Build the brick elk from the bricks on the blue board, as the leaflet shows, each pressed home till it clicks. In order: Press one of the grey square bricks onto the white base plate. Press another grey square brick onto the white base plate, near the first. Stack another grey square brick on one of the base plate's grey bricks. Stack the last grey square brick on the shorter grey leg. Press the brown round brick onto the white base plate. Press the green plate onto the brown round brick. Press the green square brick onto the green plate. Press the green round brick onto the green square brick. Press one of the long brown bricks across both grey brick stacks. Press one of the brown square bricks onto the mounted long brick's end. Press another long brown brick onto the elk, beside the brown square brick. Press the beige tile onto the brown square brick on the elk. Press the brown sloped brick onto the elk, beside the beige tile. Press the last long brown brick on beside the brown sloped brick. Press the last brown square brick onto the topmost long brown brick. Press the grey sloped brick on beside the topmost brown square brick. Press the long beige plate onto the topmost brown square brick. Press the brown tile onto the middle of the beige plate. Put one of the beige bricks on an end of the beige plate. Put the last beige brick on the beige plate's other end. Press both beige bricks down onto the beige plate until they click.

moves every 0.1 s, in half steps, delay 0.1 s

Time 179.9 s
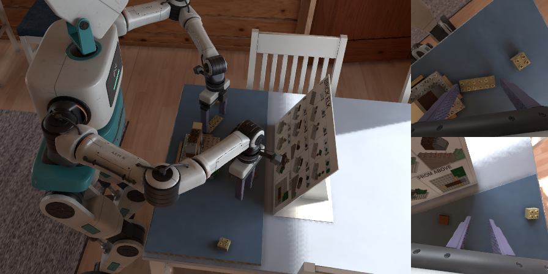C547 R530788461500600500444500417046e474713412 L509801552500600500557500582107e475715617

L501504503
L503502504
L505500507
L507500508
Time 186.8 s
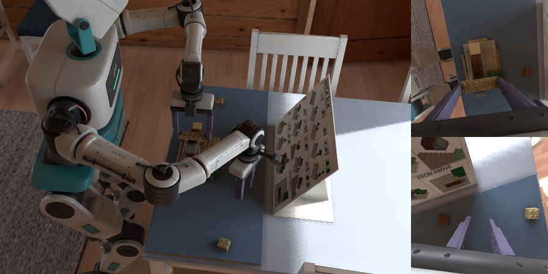C547 R530788461500600500444500417046e474713412 L490770505500600500599500486095e488701580

L500508500
L498506499500502500500
L498506499
L500508500
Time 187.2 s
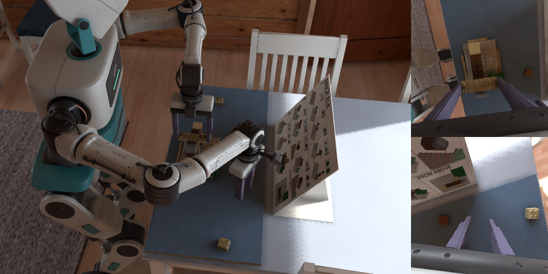C547 R530788461500600500444500417046e474713412 L490772504500600500599500485095e488701579

L500512500502500501500
L499516502
L499520502
hold
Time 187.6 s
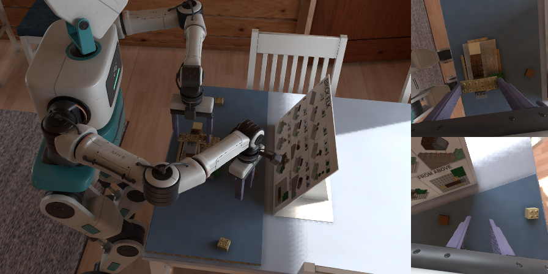C547 R530788461500600500444500417046e474713412 L490772504500600501599500485095e488702579

hold
hold
L500508500500500500500
L500502500500500500515
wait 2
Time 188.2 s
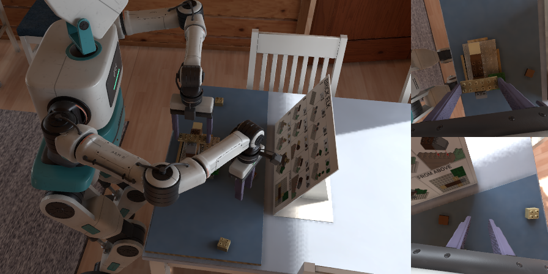C547 R530788461500600500444500417046e474713412 L490772504500600501599500485095e488702579

hold
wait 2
L500498500
hold
hold
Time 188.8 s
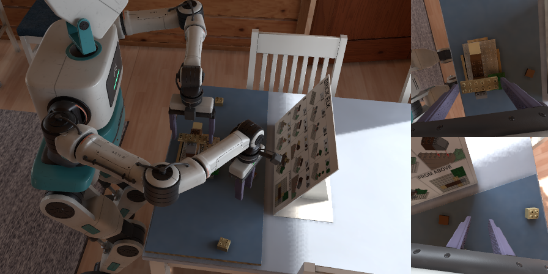C547 R530788461500600500444500417046e474713412 L490773504500600501599500485110e488702579

hold
R505504512 L502486501
R510506528 L503470506497500501500
R515510547 L506468522
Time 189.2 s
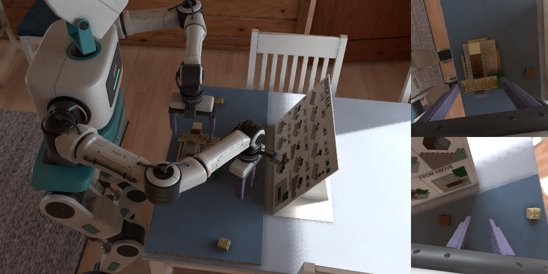C547 R531788464500600500444500417046e475713415 L490769505500600500599500485110e488700580

R522514564 L514476542500500500460
R525520580 L522494564500500500460
R528522586 L528514583500500500460
R526522578 L531528594502498501500
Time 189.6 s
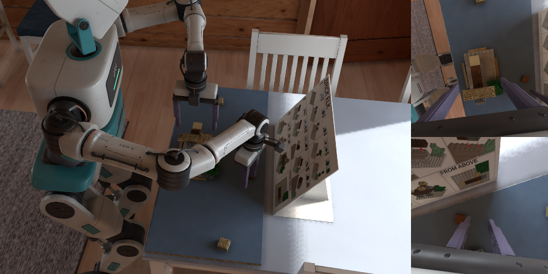C547 R537792480499600500444500417046e482716430 L495768518500600499599500485102e486700593

R522522564 L530532596502498501460
R515528540 L530534596500498500465
R507530520 L530534596
R502522508 L533534595e462510566
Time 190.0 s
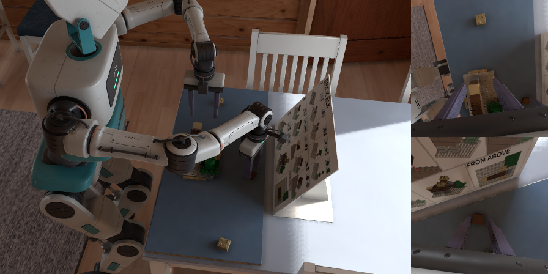C547 R540797490499600500444499417046e484718441 L500774537500600499599500486062e481704607

R501514503 L533534595
L533534595
R500502500 L530536596502498501500
L533534595
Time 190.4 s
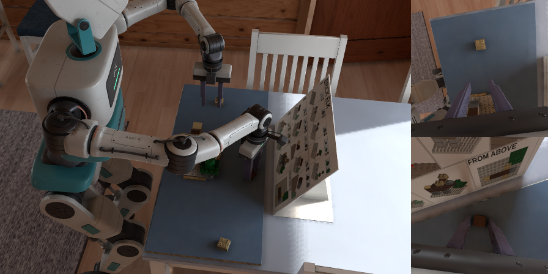C547 R540800490500600500444500417046e484720442 L507782558500600499599500486045e471707622

L531534594
L527532585501498498500
L523532571
L515534547
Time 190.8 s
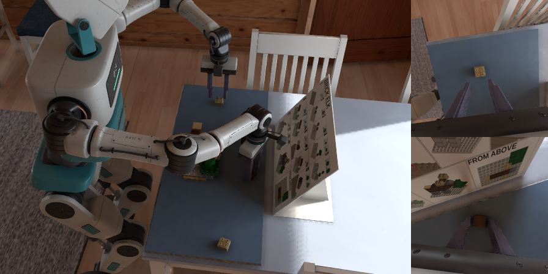C547 R540800490500600500444500417046e484720442 L514790579500600499599500488045e462711632

L510534524
L504526509
L502516501
hold
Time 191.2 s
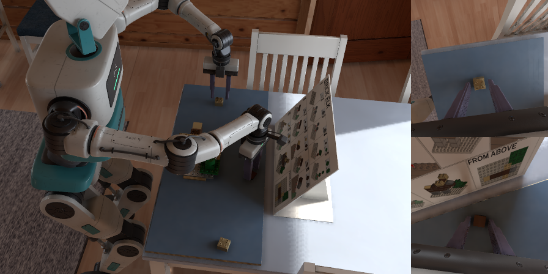C547 R540800490500600500444500417046e484720442 L515795582500600500599500488045e461713632

L500502500
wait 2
R500502500
R497506501
R497510501
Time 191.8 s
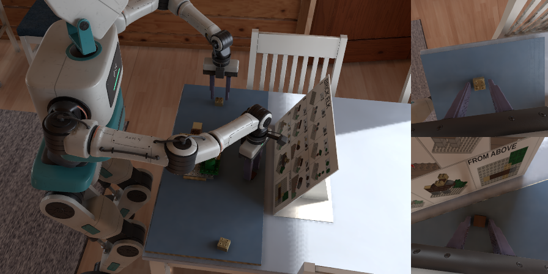C547 R540800490500600500444500417046e484720442 L515796582500600500599500488045e461714632

R500512500
R500510500
R500508500
hold
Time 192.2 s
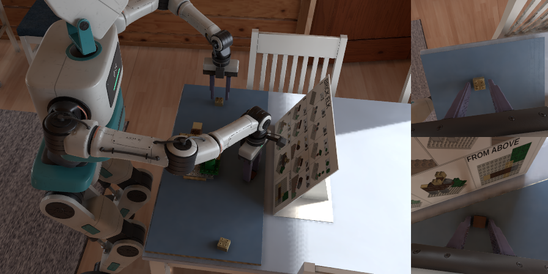C547 R540802490500600500444500417046e483722443 L515796582500600500599500488045e461714632

hold
R500500500500500500460
R500500500500500500460
R500500500500500500460
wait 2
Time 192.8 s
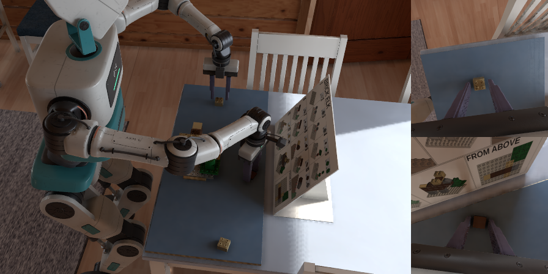C547 R540803490500600500444500417045e483722443 L515796582500600500599500488045e461714632

R500500500500500500490
R500500500500500500490
R500500500500500500490
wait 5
R498484499
R495468502
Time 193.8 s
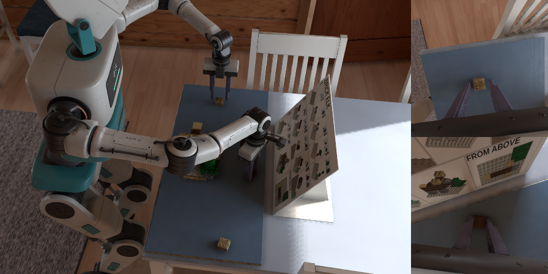C547 R540803490500600500444500417031e483722443 L515796582500600500599500488045e461714632

R480450507500496500500
R460438510500490500500
R443430517500486500500
R429428521499482502500
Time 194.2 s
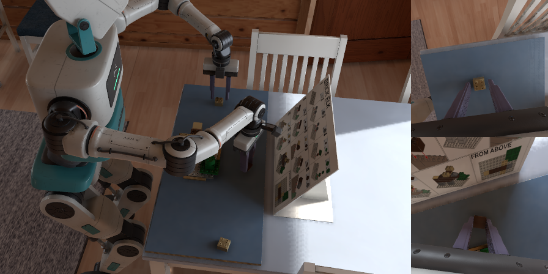C547 R534791492501600500448501414031e483716438 L515796582500600500599500488045e461714632

R425428521498480504500
R423428520501480503500
R422430522501480503500
R421432523499480502500
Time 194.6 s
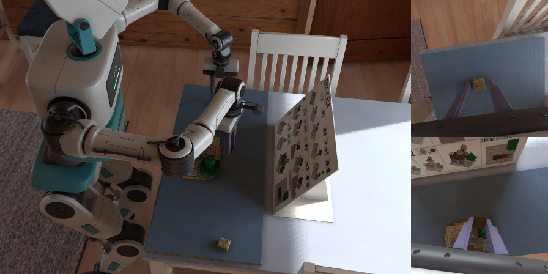C547 R517775497501600500461501408031e482708431 L515796582500600500599500488045e461714632

R416444525499478502500
R413460526501478503500e496470498
R419476524501480503500e499482502
R429492521501482503500e501490507
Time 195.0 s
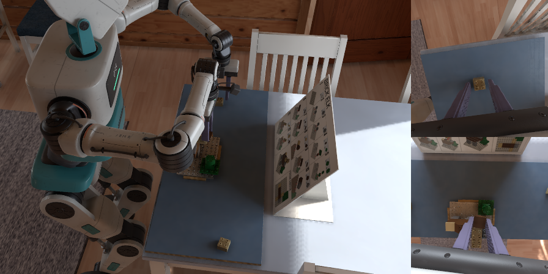C547 R499764502501600500477500403031e481701429 L515796582500600500599500488045e461714632

R451510514499486502500e502502508
R473520508
R486522504501498503500
R495516502
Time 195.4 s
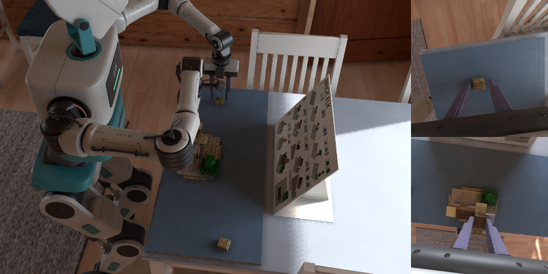C547 R490767505500600500485500401031e481702430 L515796582500600500599500488045e461714632

R500508500
hold
hold
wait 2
R500504500
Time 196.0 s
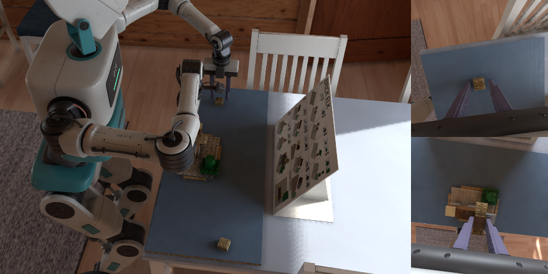C547 R490768505499600500485500401031e481702430 L515796582500600500599500488045e461714632

R503508499
R503508499
R500508500
hold
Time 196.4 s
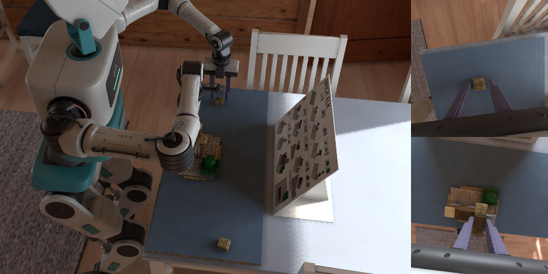C547 R490769504499600500485500401031e481703430 L515796582500600500599500488045e461714632

R500504500
R500508500
R500512500
R500516500
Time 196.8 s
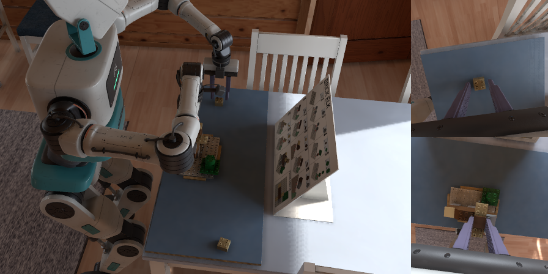C547 R490770504500600500485500401031e481704430 L515796582500600500599500488045e461714632

R500520500
hold
hold
R500508500
R500502500500500500515
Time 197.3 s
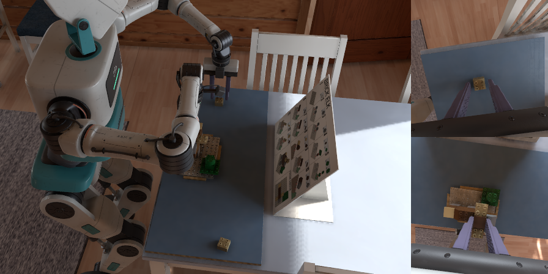C547 R490771504500600500485500401031e481704430 L515796582500600500599500488045e461714632

hold
hold
R500500500
hold
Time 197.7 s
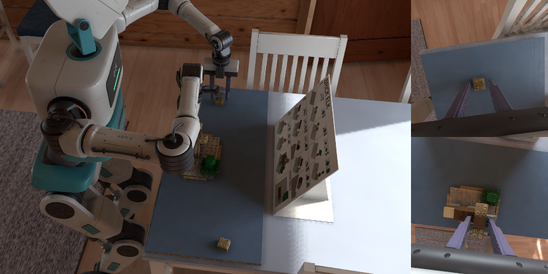C547 R490771505500600500485500401046e481704430 L515796582500600500599500488045e461714632

hold
R500500500
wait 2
R501484498
R502470492
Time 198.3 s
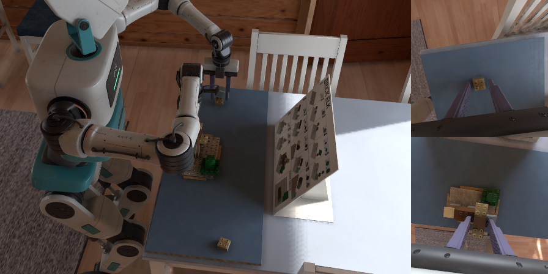C547 R490770504500600500485500401046e481703430 L515796582500600500599500488045e461714632

R507470474500502500500
R513480450500504500500
R522492426500506500500
R527506408500508500500
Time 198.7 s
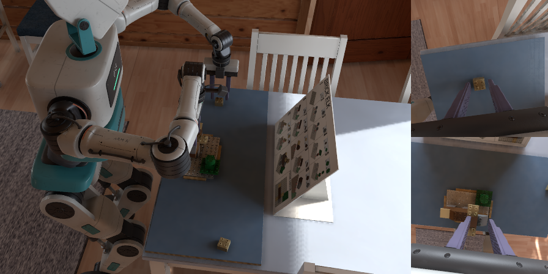C547 R493765494500600500482500402046e478702420 L515796582500600500599500488045e461714632

R528520402500508500500
R527532401497508501500
R528538402497508501500
R529538400498508499500e453514440
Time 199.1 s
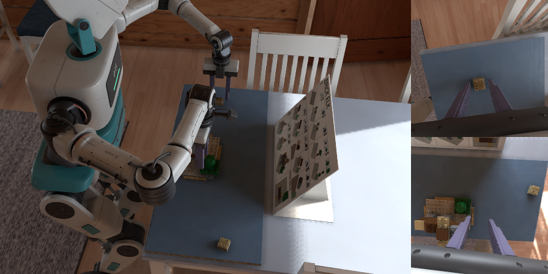C547 R499771473500600500476500403046e468706404 L515796582500600500599500488045e461714632

R528538399500508500500e449512443 Le500492500
R529536400500510500500
R528538402498510499500
R528538402498508499500
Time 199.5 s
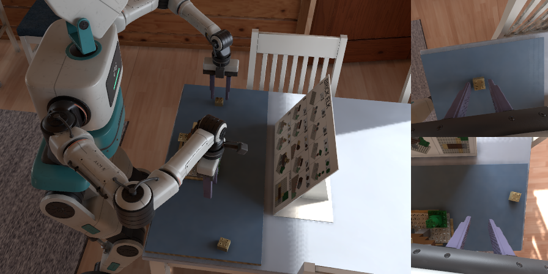C547 R506779451500600500469500405046e458709393 L515796582500600500599500488045e461713632

R528538402498508499500
R528538402498508499500
R525536411500508500500
R523534424500506500500
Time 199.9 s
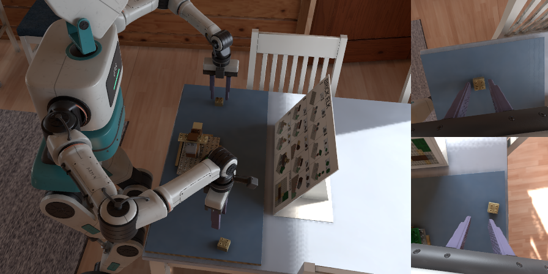C547 R512788430499600500464500407046e450713387 L515796582500600500599500488045e461713632

R514536449498504499500
R508534473
R504526488
R502516496
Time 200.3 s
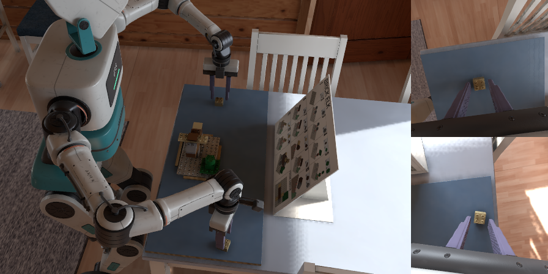C547 R514794422499600500462500407046e449715387 L515796582500600500599500488045e461713632

R500508500
hold
hold
R500502500
R502504501500498500500
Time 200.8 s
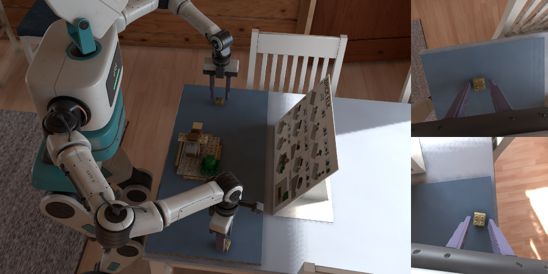C547 R514796422500600500462500407046e449715387 L515796582500600500599500488045e461713632

R502508501
R500510500500498500500
R500512500
R500512500
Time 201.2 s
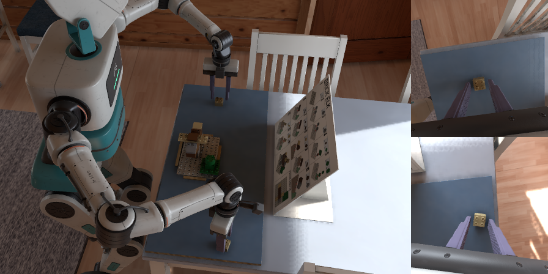C547 R514797422500600500463500407046e449716387 L515796582500600500599500488045e461713632

R500510500
R500510500
R499512502
R499510502
